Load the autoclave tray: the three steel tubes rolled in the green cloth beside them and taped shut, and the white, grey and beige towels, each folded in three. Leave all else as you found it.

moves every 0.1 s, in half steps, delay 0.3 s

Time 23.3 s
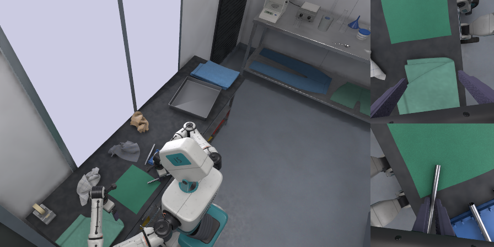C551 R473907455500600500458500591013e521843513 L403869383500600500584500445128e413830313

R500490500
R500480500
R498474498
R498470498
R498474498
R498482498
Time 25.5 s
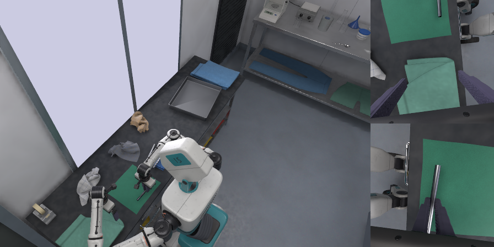C551 R452900430500600500418500558013e494838493 L403869383500600500584500445128e413830313

R493520491
R497520493
R498516498
R500512500
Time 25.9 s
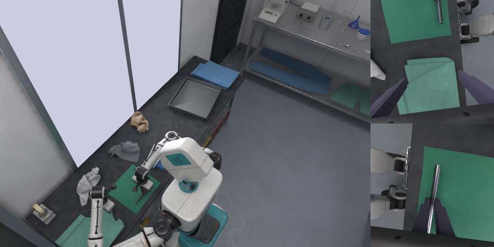C551 R449902426500600499416500555013e491839489 L403869383500600500584500445128e413830313

R500508500
R500506500
R500506500
hold
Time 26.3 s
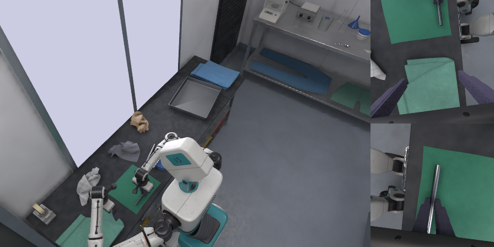C551 R449906426499600499416500555013e491841489 L403869383500600500584500445128e413830313

hold
R500500500
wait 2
R500500500500500500515
R500500500500500500509
hold
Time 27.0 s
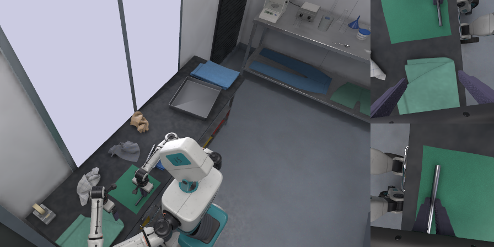C551 R449907426499600499416500555013e491841488 L403869383500600500584500445128e413830313

hold
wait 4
R500492500
R500482500
R500476500
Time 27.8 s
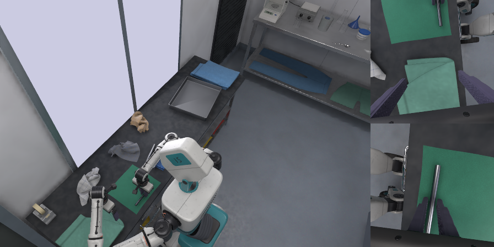C551 R448907426499600499416500555022e491841488 L403869383500600500584500445128e413830313

R502476500
R500476500
R500480502
R503486507
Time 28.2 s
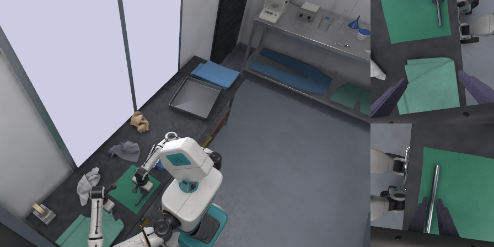C551 R449903426499600499416500555022e491840489 L403869383500600500584500445128e413830313

R507488517500500498503
R511490532
R517492545500498500504
R522492559
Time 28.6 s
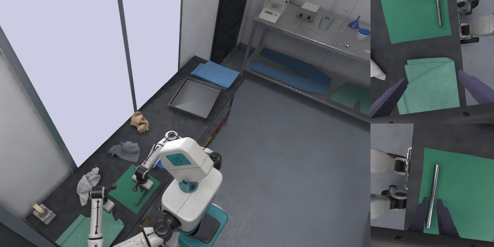C551 R449899427500600499416500555022e491838489 L403869383500600500584500445128e413830313

R524492571500498500506
R527494580
R530494584500498500500
R532494589500496498500
